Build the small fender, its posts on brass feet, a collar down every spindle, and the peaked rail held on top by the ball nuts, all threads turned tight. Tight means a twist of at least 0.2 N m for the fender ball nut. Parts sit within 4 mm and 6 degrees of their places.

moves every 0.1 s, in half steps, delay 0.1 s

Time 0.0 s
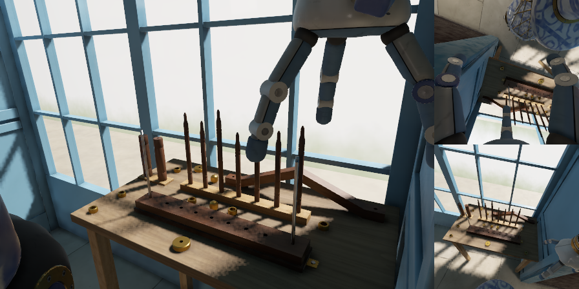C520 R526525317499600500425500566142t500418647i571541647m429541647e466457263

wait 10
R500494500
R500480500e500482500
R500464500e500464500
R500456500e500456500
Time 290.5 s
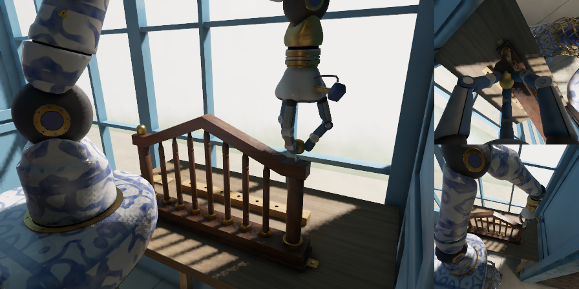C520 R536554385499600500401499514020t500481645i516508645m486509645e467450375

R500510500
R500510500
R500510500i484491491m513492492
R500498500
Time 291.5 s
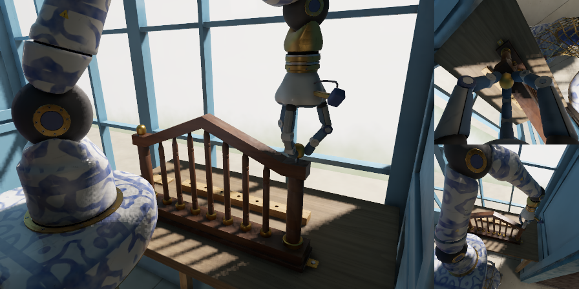C520 R537555385499600500401499514020t500481645i516508645m486508644e468450376

R500492500
hold
hold
R500498500
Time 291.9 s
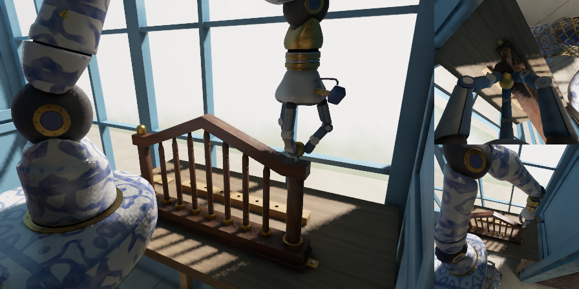C520 R537554385499600500401499514020t500481645i516509645m485508645e468450375

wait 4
R498500501502500499500
R498504501
R500508500
R500510500
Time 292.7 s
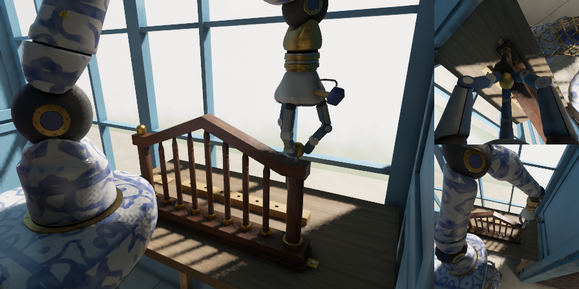C520 R536555385499600501401499514020t500481645i516509645m485508645e468450375

R500510500
R499510498
R500510500t500512494m514493493
R499508498
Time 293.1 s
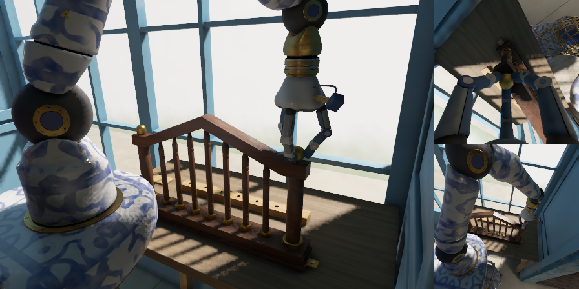C520 R537557385500600501401499514020t500482645i515509645m485508645e469451376

R499498498
hold
hold
hold
hold
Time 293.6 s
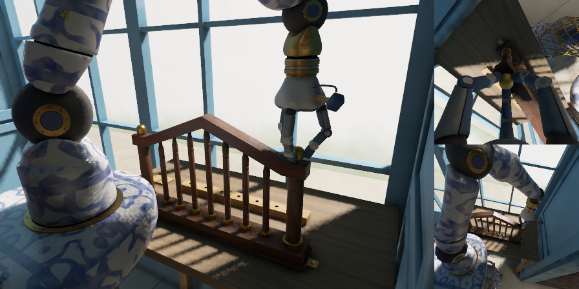C520 R537557385499600501401499514020t500482645i515509645m485508645e468451376

hold
R499500498500522500500
R499500498500548500500
R499498498500570500500
R499500498500586500500
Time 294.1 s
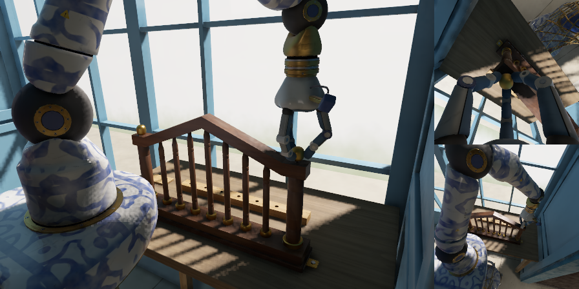C520 R537557385500600501410499543020t500482645i515509645m485509645e468451377

R499500498500600500500
R499498498500608500500
R499498498500612500500
R499500498500614500500
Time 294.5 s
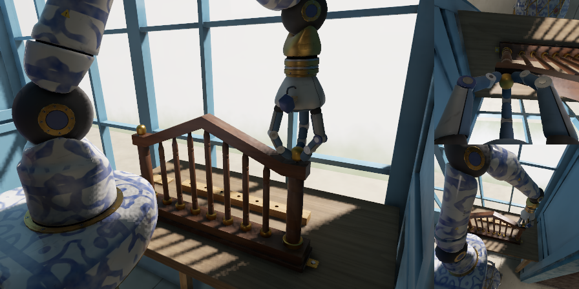C520 R537557385500600501466499594020t500482645i515509645m485509645e468451380

R497500499501614502500i486490492m515492492
R497498499501612502500e497504525
R497498499500612500500
R497500499500614500500
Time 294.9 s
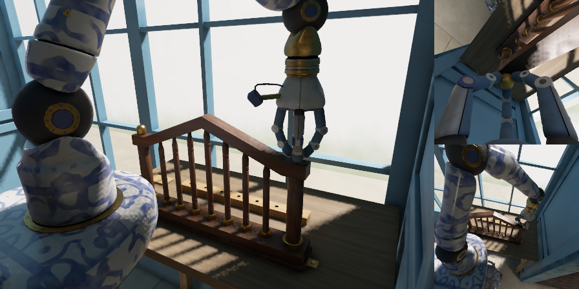C520 R537557385500600501547500588020t500482645i515509645m485509645e467452384

R496500498500614500500
R497498499500612500500
R497498499500612500500
R497500499500612500500e496510534
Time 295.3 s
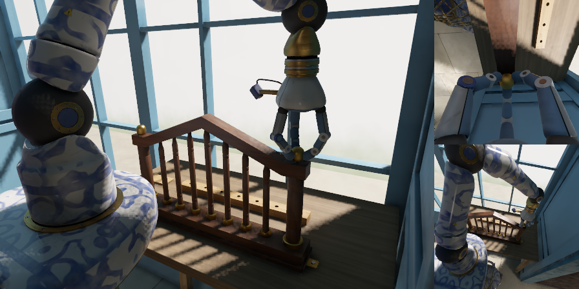C520 R537557385500600500597500524020t500482645i516509645m486510645e466453389

R496500500500614500500
R497498502502614499500t500510495i484490490m513490492
R498498501502612499500
R497498502501612502500
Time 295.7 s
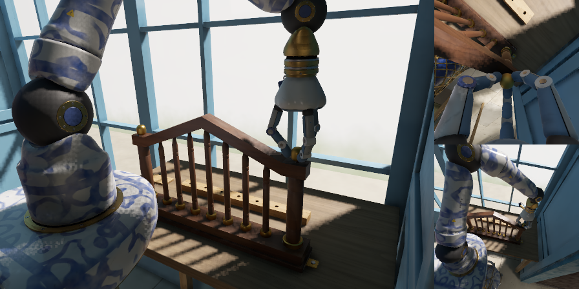C520 R537557385500600500582500443020t500482645i516509645m486509645e466456396

R497498502501612502500e498524544
R498498501500612500500
R497498502500614500500
R498498501500612500500
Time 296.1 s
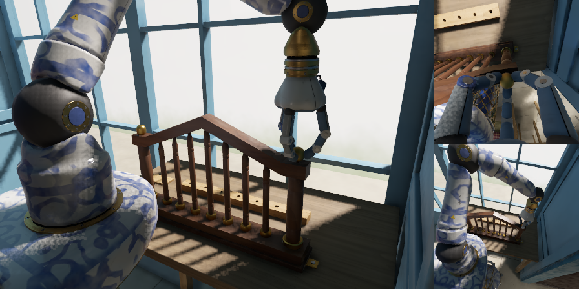C520 R537557385500600500513500401020t500482645i516509645m486509645e465461406

R498498501500612500500
R497498502500614500500
R498498501500612500500e503538548
R498498501500612500500t500512495i483492491m512491493
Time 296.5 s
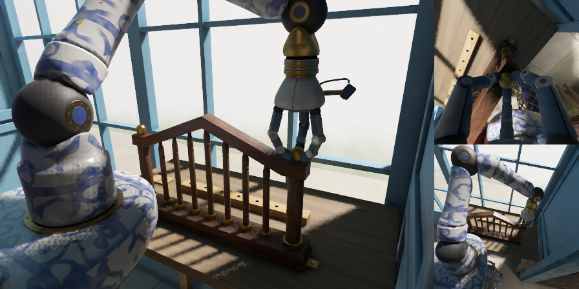C520 R537557385500600500435500424020t500481645i517508645m486508645e466468415

R498498501500612500500
R498498501500612500500
R498498501500612500500
R498498501500604500500
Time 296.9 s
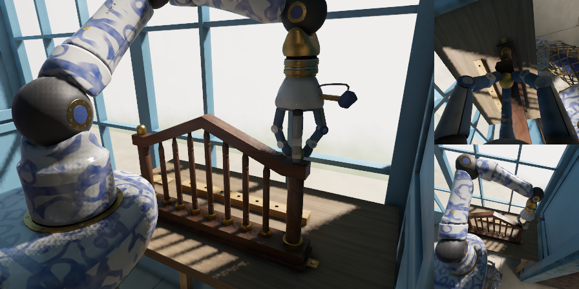C520 R537557385500600500400500498020t500481645i516508645m486508645e467476423

R498498501500564500500
R497498499500524500500
R497498499
hold
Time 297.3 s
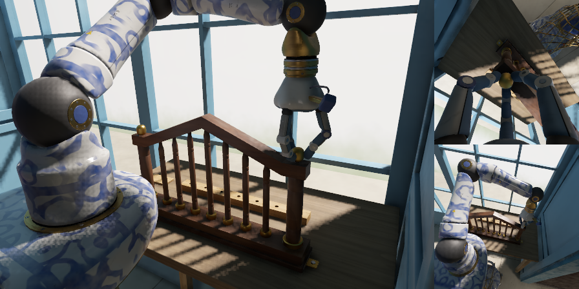C520 R537557385500600501404500528020t500480646i516508645m486507645e467479425

R500498500500500500500
hold
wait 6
Ri485493492m512492493
R498498501500496500500t500506497i493497496m506496497
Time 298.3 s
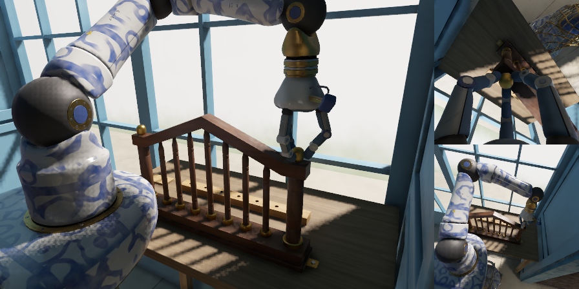C520 R537557385500600501404500528020t500481645i516508645m486508645e467479425

R497498499500490500500t500499500i500499500m500500501
R497498499499476503500i501500500m499501500
R498498501499458503500t500499500i501501500m499501500
R500500500500428500500t500499500i502501500m499501499
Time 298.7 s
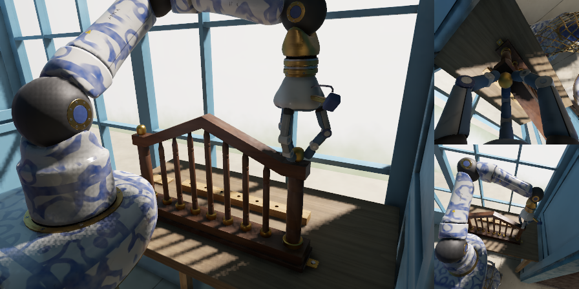C520 R536557385499600500400499510024t500478646i517509646m484508646e467477423

R499500498500402500500
R499500498500388500500m499501500e494462468
R500500500500386500500
R500500500500386500500m498501501
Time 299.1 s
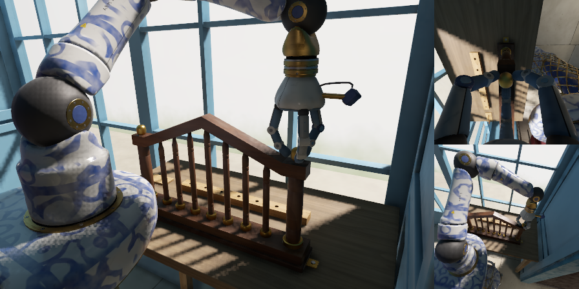C520 R536557385499600500423499436026t500477646i519510646m483509645e466469416

R500498500500386500500i501501500m498502500
R502498499500386500500
R500500500500386500500m499501500e499472458
R500500500500386500500
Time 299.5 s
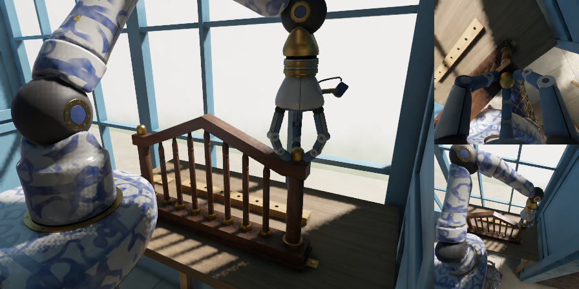C520 R536557385500600500498500400028t500477646i520511646m481511645e465461407

R500500500500386500500t500499500m499501500
R502498499500386500500
R500498500500386500500i501501501m499501501
R500500500500386500500m499501501e502484466
